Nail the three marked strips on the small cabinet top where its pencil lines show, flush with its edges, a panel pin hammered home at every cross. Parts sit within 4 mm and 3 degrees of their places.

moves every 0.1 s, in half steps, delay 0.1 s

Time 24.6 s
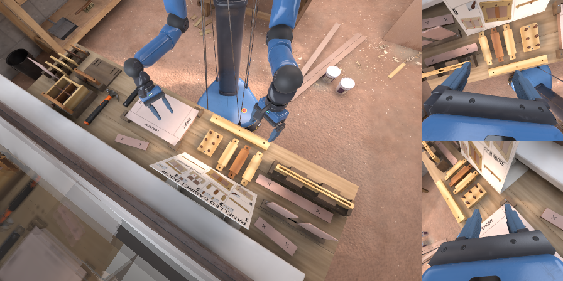C570 R440689347540573445413513453053e455653448 L541666316485596477445511583094e560640402

B536551512
B536551513
B535550513
B534550512
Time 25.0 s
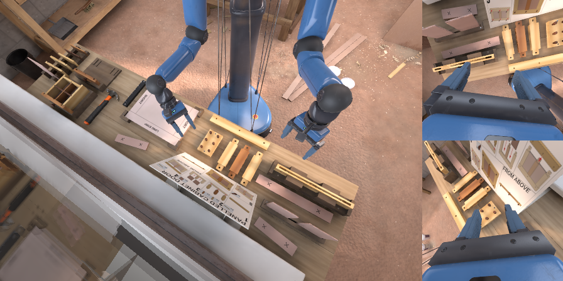C570 R467689326542574447415513449053e478653428 L569666300485596476442511581094e585640387

B533548511
B532546511
B531544511
B530542511
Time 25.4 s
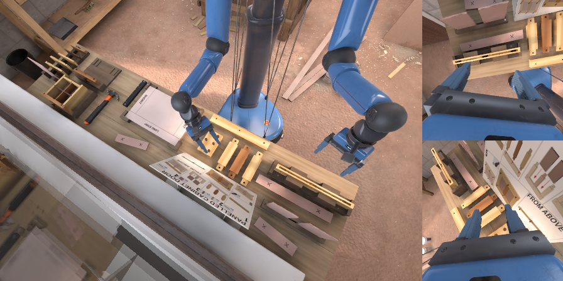C570 R493689308544574449417512446053e500653411 L596666285486596476439511579094e609640373

B528540510
B526537509
B523533508
B520529507
